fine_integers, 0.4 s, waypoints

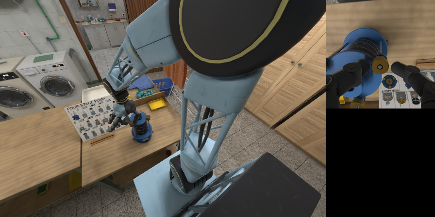R 460 131 1078, 0 0 -100, 20 98 0, 34, tips 0 -30 176, 30 115 165, 0 28 178, -30 118 163. Base. Camera 8 163 1631, 58 -35 -73, -51 -86 0
46023,13110,107773,-3232,-31221,71,3413,0,-2989,17602,3034,11531,16497,0,2754,17773,-3034,11782,16255,0,0,0

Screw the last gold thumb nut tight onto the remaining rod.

45990,13243,107997,7446,-30436,55,3508,0,-3044,17555,3034,12301,15857,0,2746,17769,-3034,12460,15724,-2,1,0
